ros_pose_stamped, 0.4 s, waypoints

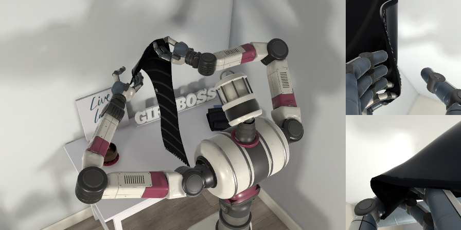R 564 61 1511, 88 46 9, -4 26 -96, 0, tips 0 -2 143, 23 -6 143, 0 13 150, -23 -9 141. L 564 203 1412, 72 -69 9, 53 63 57, 49, tips 0 36 145, 23 -31 146, 0 -31 147, -23 -31 147. Camera -673 724 2370, 64 -38 -67, -52 -85 -2
right_pose: {position: {x: 0.5644, y: 0.0614, z: 1.5113}, orientation: {x: -0.527, y: 0.420, z: -0.301, w: 0.675}}
right_gripper: {position: 0.0000}
right_thumb: {thumb_x: 0.0000, thumb_y: -0.0023, thumb_z: 0.1435}
right_index: {index_x: 0.0230, index_y: -0.0063, index_z: 0.1426}
right_middle: {middle_x: 0.0000, middle_y: 0.0130, middle_z: 0.1497}
right_ring: {ring_x: -0.0230, ring_y: -0.0093, ring_z: 0.1406}
left_pose: {position: {x: 0.5636, y: 0.2030, z: 1.4121}, orientation: {x: 0.429, y: 0.521, z: -0.056, w: 0.736}}
left_gripper: {position: 0.0491}
left_thumb: {thumb_x: 0.0000, thumb_y: 0.0355, thumb_z: 0.1448}
left_index: {index_x: 0.0230, index_y: -0.0313, index_z: 0.1465}
left_middle: {middle_x: 0.0000, middle_y: -0.0313, middle_z: 0.1465}
left_ring: {ring_x: -0.0230, ring_y: -0.0313, ring_z: 0.1465}

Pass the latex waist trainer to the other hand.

right_pose: {position: {x: 0.5645, y: 0.0619, z: 1.5275}, orientation: {x: -0.526, y: 0.418, z: -0.302, w: 0.676}}
right_thumb: {thumb_x: 0.0000, thumb_y: 0.0178, thumb_z: 0.1305}
right_index: {index_x: 0.0230, index_y: -0.0110, index_z: 0.1403}
right_middle: {middle_x: 0.0000, middle_y: -0.0101, middle_z: 0.1401}
right_ring: {ring_x: -0.0230, ring_y: -0.0096, ring_z: 0.1404}
left_pose: {position: {x: 0.5555, y: 0.1960, z: 1.4236}, orientation: {x: 0.392, y: 0.530, z: -0.056, w: 0.750}}
left_gripper: {position: 0.0404}
left_thumb: {thumb_x: 0.0000, thumb_y: 0.0282, thumb_z: 0.1447}
left_index: {index_x: 0.0230, index_y: -0.0277, index_z: 0.1465}
left_middle: {middle_x: 0.0000, middle_y: -0.0277, middle_z: 0.1465}
left_ring: {ring_x: -0.0230, ring_y: -0.0276, ring_z: 0.1465}
